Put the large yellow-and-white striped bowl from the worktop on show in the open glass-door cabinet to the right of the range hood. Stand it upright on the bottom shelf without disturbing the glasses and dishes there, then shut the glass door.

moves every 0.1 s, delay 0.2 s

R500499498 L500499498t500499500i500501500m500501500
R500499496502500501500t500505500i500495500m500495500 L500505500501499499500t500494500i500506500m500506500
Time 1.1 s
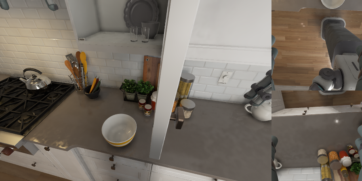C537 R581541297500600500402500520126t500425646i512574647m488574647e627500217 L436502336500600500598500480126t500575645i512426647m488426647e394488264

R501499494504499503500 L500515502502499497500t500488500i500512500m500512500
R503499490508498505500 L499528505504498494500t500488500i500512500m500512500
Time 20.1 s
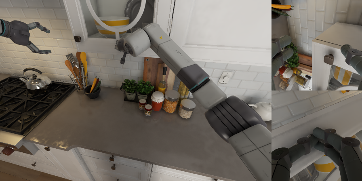C537 R481551417466533588411459481000t500494644i512502646m488501645e568566307 L387541409524548584512412546080t500549645i512451647m488452647e360558279

hold
hold
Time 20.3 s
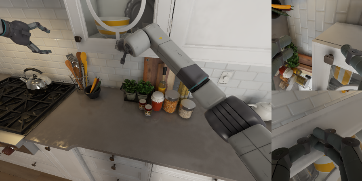C536 R481551417466532588411459481000t500493645i512502646m488501644e567566307 L387541409524548584512412546080t500549645i512451647m488452647e361559280

L501499500
hold
L502500501
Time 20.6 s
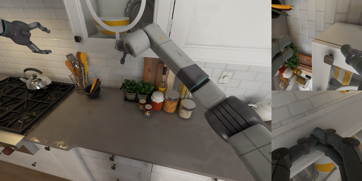C537 R481551417466532588411459481000t500493645i512502646m488501644e567566307 L387541409525548584512412546080t500549645i512451647m488452647e361559280

hold
Rm500501502 L503501501
Rt500501500 L502500501
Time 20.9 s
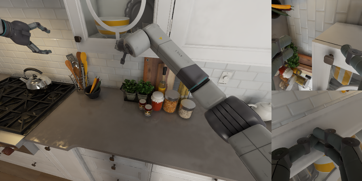C536 R481551417466532588411459481000t500493645i512502646m488501644e567566307 L387541409524548584512412546080t500549645i512451647m488452647e361559280

hold
R505499507
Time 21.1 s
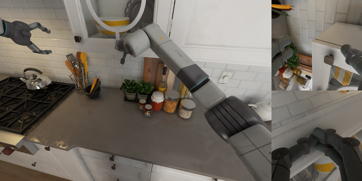C537 R481551417466532588411459481000t500493645i512502646m488501644e567566307 L387541410524548584512412546080t500549645i512451647m488452647e361559280

R506498504t500499500i500501500m500503502
R507497497t500490501i500511502m500513504
R508496487t500479501i500523502m500525503e511500500
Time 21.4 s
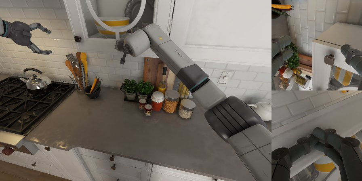C536 R481551417466532588411459481000t500493645i512502646m488501644e567566307 L387541410524548584512412546080t500549645i512451647m488452647e361559280

R509495473t500478501i500528501m500529501
R509493459t500479500i500522500
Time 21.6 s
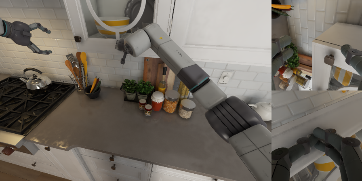C537 R482551416467532589411459481000t500491645i512504646m488504646e568566307 L387542410524548584512412546080t500549645i512451647m488452647e361559280

R509491450t500489499i500513499
R509490448 L501496495
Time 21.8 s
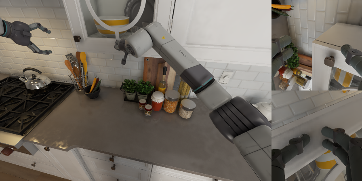C537 R483550411467532589411459482027t500476646i512520648m488521648e572567305 L388542409525548584512412547080t500549645i512451647m488452647e361558278

R510492449t500499500
R510493453
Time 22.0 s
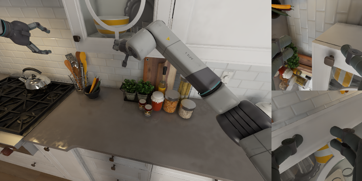C537 R485549402467532589411459481047t500467646i512531647m488531647e578569304 L387541408524548584512412547080t500549645i512451647m488452647e360558277

R509494460e516502496
R507495468e512499497 L501499499
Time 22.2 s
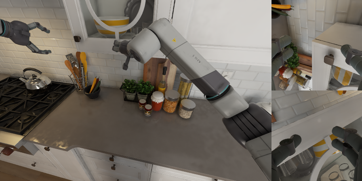C537 R487547392467532589411459481050t500466645i512533647m488533647e583571304 L387541409524548584512412546080t500549645i512451647m488452647e360558279

R505496476
R503496483
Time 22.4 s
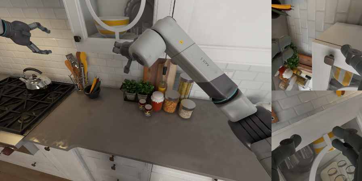C537 R488546384467532589411459481050t500466646i512533647m488533647e587572303 L387541409525548584512412547080t500549645i512451647m488452647e360559279

R502497490
hold
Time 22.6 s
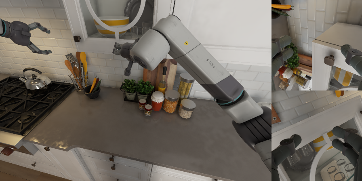C537 R489546379467532589411459481050t500466646i512533647m488533647e589572302 L387541409524548584512412547080t500549645i512451647m488452647e360558278

L502498499
hold
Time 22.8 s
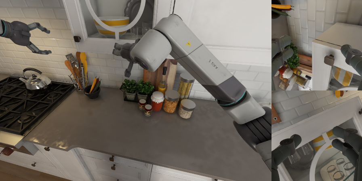C537 R490545377467532589411459481050t500466646i512533647m488533647e589572302 L387541409524548584512412546080t500549645i512451647m488452647e360558278

hold
L501498498
